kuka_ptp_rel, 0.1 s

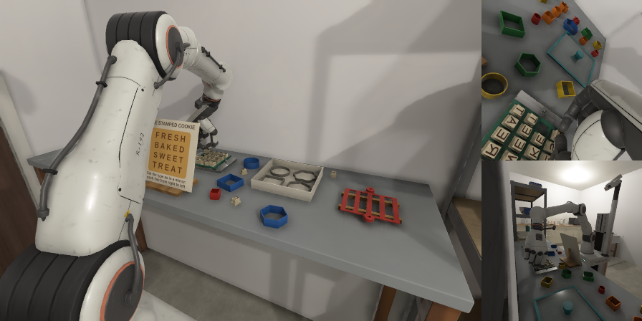R joints -18 36 70 7 70 -103, 700 281 854, 15 -19 -97, 5 98 -18, 0, tips 24 51 155, 26 81 157, 9 64 89, -14 60 79, -31 59 72. Torso joints 355. Base. Camera -25 -268 1189, 81 44 -39, 47 -88 -2

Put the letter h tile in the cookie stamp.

PTP_REL {A1 0.00, A2 0.13, A3 0.00, A4 0.08, A5 -0.14, A6 -0.01}
